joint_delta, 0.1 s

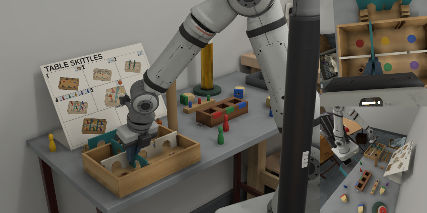R joints -48 14 126 -31 23 59, 408 322 61, 36 10 -93, 28 -96 0, 5. Torso joints 381. Camera -613 614 641, 87 -33 -38, -37 -93 -5

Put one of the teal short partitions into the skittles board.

R500507504487491514495
